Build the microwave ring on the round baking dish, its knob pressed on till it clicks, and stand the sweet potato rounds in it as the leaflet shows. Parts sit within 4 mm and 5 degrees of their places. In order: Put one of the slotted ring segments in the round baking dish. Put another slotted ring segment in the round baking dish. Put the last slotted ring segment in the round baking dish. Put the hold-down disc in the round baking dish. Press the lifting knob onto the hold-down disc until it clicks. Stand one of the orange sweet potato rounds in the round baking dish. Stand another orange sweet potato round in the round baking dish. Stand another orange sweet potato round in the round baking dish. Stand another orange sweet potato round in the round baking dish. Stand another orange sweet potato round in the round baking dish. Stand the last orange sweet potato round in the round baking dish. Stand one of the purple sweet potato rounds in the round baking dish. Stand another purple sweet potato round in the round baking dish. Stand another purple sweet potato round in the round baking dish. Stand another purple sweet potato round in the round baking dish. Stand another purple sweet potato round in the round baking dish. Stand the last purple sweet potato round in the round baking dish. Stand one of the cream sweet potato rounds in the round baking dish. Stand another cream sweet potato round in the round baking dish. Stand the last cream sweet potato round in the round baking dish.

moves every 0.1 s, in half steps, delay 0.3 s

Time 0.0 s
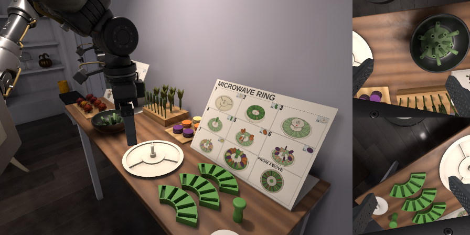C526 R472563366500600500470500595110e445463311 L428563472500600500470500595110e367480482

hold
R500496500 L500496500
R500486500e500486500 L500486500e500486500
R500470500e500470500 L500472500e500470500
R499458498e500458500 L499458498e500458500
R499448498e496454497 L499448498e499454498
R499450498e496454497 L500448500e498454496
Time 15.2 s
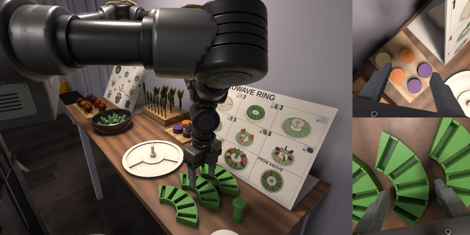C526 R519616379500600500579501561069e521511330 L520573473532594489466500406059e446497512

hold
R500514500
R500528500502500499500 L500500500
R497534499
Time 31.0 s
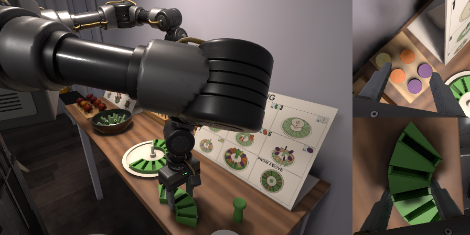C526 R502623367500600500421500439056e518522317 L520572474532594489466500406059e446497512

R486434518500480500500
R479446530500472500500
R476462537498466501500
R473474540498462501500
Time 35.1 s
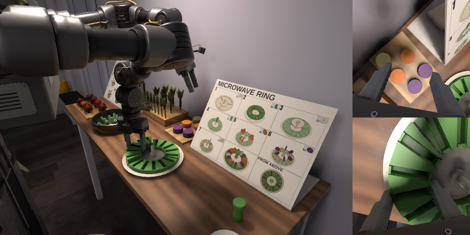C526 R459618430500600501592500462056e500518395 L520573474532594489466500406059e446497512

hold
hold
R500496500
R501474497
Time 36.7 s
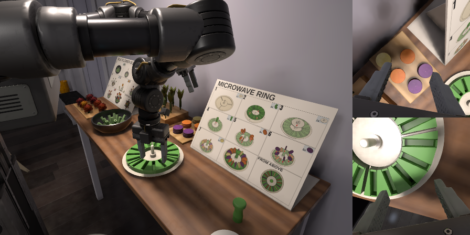C526 R482609398500600500594500466065e518509363 L520572474532594488466500406059e446497512

R565498410
R565500410500498500500
R567502409500496500500e484506372
R569502408e476510378
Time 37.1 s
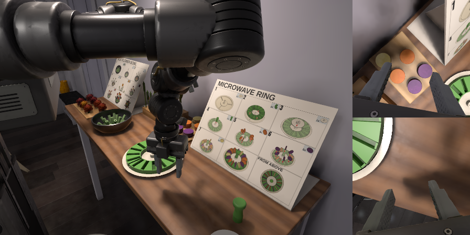C526 R496609378500600500595500468052e522507337 L520572474532594488466500406059e446497512

R568504407500496500500
R567504409
R566504412499496498500
R566508412e465512424 Le502500499
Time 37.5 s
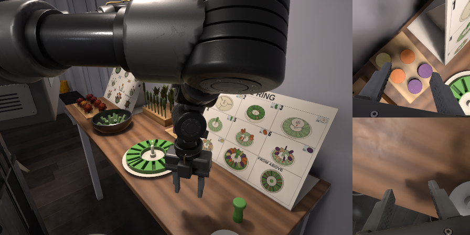C526 R510609358500600501596501470052e518507310 L520573474532594489466500406059e446497512

R561514416499496498500
R545528433
R528536462500498500500
R513526485
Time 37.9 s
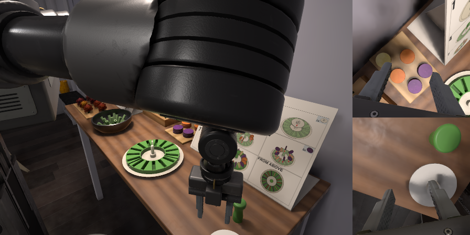C526 R523611339500600500596500473052e510508291 L520572474532594489466500406059e446497512

hold
hold
hold
hold
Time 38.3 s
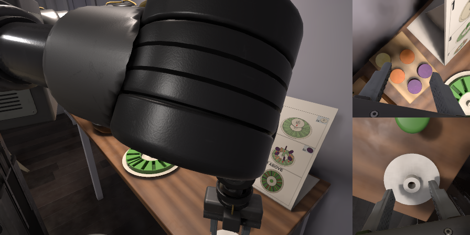C526 R529617331499600501597501474052e507511286 L520573474532594489466500406059e446497512

hold
R500514500
R500528500
R500534500
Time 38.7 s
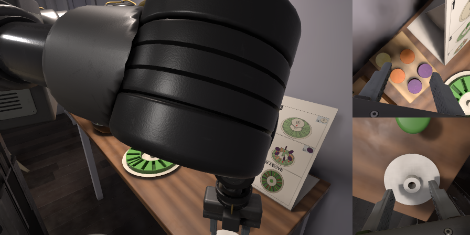C526 R529617331500600500597500474052e507511286 L520572474532594489466500406059e446497512

R500530500
R500518500
hold
hold
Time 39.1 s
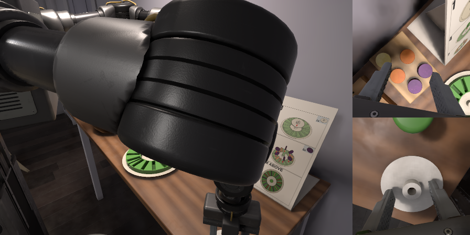C526 R529622331500600500597500474052e508514288 L520573474532594489466500406059e446497512

R500498500499500498460
R500500500499500498460
R500500500500500500460
R500500500500500500465
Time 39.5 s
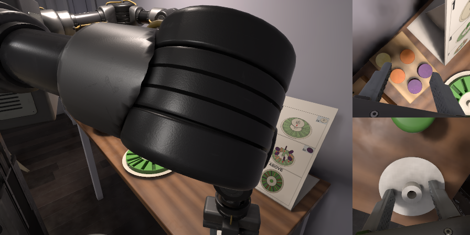C526 R529624331500600500597500474052e508515288 L520572474532594489466500406059e446497512

hold
hold
R498496501
R498476501
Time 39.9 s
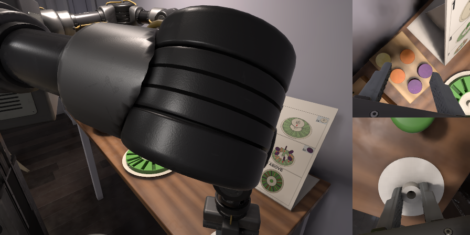C526 R529624331500600500597500474026e508515288 L520572474532594489466500406059e446497512

R496454506
R482448531
R466454557
R456464573
R453472581e530488561
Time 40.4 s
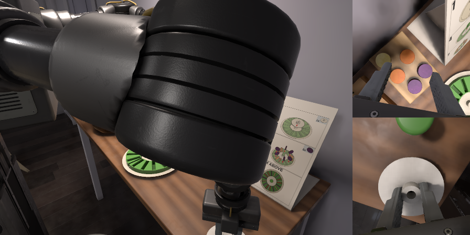C526 R528617333501600500597499474026e508513287 L520573474532594489466500406059e446497512

R450480585e533488571
R448482586
R444484590
R444486590
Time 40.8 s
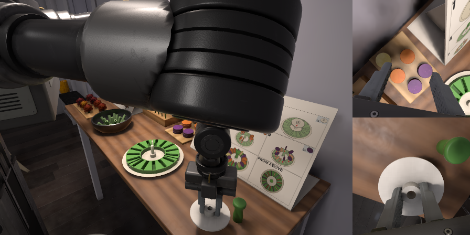C526 R519610348501600500597499474026e512510295 L520573474532594489466500406059e446497512

R445486592
R444488594e519494611
R442488595
R442488595
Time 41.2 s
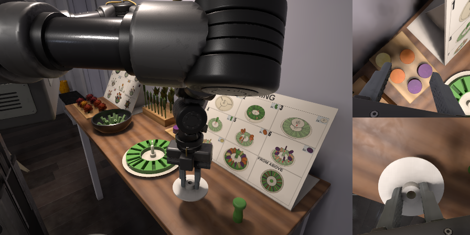C526 R508607367501600500597499474026e519509313 L520573474532594489466500406059e446497512

R442488595501500502500
R442490595
R442490595
R443492597
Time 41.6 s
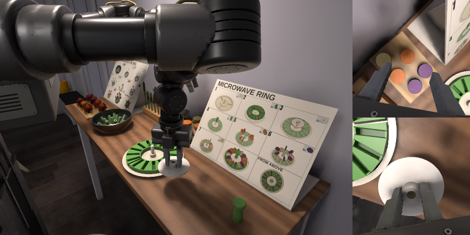C526 R498605385501600500597499474026e522509337 L520572474532594489466500406059e446497512

R443496597e465492615
R443500593e459476612
R457510570e464490585
R473520545e475510553
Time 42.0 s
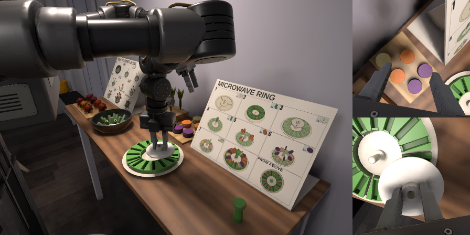C526 R484603409500600500597500474026e518509362 L520573474532594489466500406059e446497512

R487518520
hold
hold
hold
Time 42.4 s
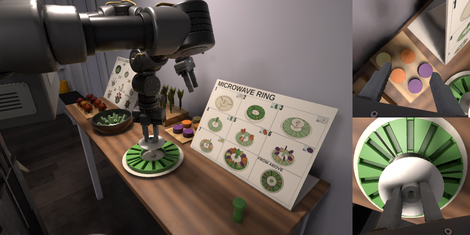C526 R476606422500600500597500474026e511508380 L520573474532594488466500406059e446497512

R498512501
R500526500
R500536500
R500538500
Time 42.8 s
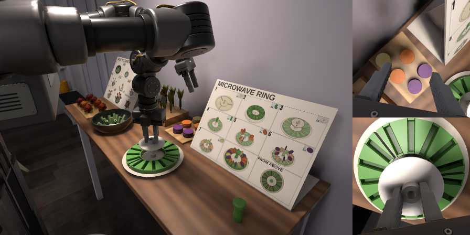C526 R476606422500600500597500474026e511509381 L520572474532594489466500406059e446497512

R500536500
R500530500500500500525
R500518500
hold
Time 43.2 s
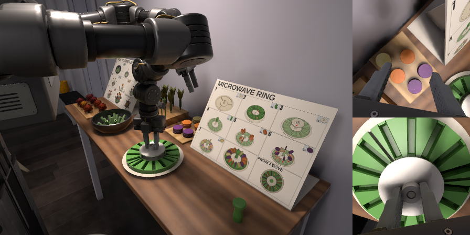C526 R476614422500600500597500474026e510514381 L520573474532594489466500406059e446497512

hold
hold
hold
R500496500
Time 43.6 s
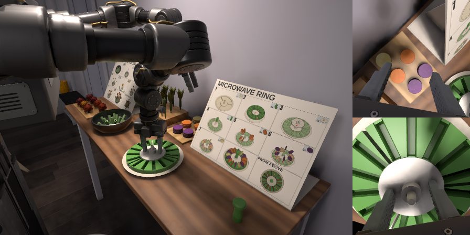C526 R476617422500600500597500474051e510518381 L520572474532594488466500406059e446497512

R501474497
R505452493
R526448472
R548456448
R564466431
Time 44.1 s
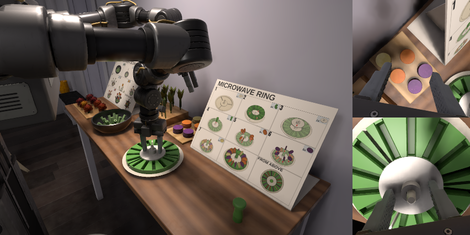C526 R476615422500600500597500474051e510516381 L520573474532594488466500406059e446497512

R568476426500498500508e534466410
R571482423
R571486423
R572488420
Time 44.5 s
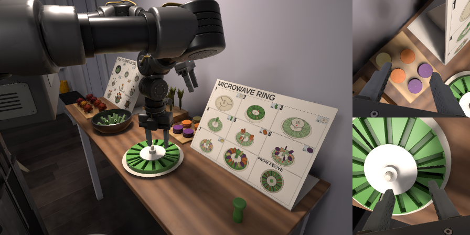C526 R485605413500600500597500474051e516508369 L520572474532594488466500406059e446497512

R575490421
R577492417
R577492417
R574492419e494484411
